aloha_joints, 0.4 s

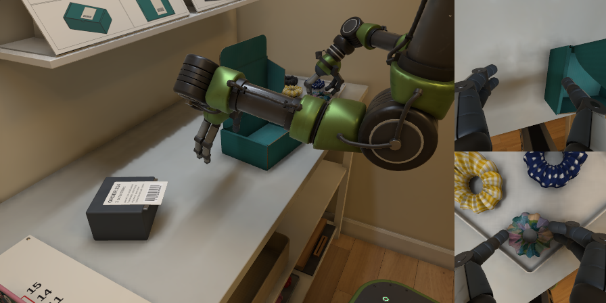R joints 23 10 81 40 -76 84, 575 -357 801, 23 -12 -97, -45 -89 0, 64, tips 0 -42 138, 12 34 133, -12 44 139. L joints 15 2 99 54 -96 81, 525 215 874, 27 -19 -94, 3 -98 20, 105, tips 0 62 145, 12 -60 147, -12 -60 147. Torso joints 671. Base. Camera -5 747 1289, 59 -62 -51, -74 -67 -4
[0.269, 0.038, 1.733, 0.943, -1.678, 1.412, 0.83, 0.000, 0.062, 0.145, 0.012, -0.060, 0.147, -0.012, -0.060, 0.147, 0.399, 0.174, 1.410, 0.701, -1.335, 1.462, 0.51, 0.000, -0.042, 0.138, 0.012, 0.034, 0.133, -0.012, 0.044, 0.139, 0.671, 0.000, 0.000, 0.000]

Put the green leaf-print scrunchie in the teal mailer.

[0.267, 0.039, 1.732, 0.942, -1.677, 1.413, 0.84, 0.000, 0.061, 0.145, 0.012, -0.061, 0.147, -0.012, -0.061, 0.147, 0.401, 0.185, 1.396, 0.701, -1.348, 1.472, 0.63, 0.000, -0.049, 0.146, 0.012, 0.048, 0.147, -0.012, 0.047, 0.147, 0.671, 0.000, 0.000, 0.000]
